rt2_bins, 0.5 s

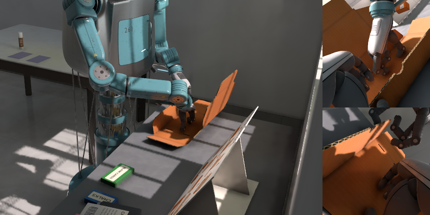R 456 -50 -1, 11 3 -99, -17 98 1, 25, tips 17 19 107, 16 75 107, 6 43 74. L 370 28 48, 16 -18 -97, -95 24 -20, 26, tips 18 -18 106, 16 -75 107, 7 -44 74. Base. Camera 1202 -1305 763, -52 74 -42, 80 59 5

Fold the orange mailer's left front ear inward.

0 128 128 128 128 128 128 173 128 128 128 128 129 128 128 128 128 99 109 137 136 108 108 186 127 128 129 128 128 128 128 128 128 128 128 128
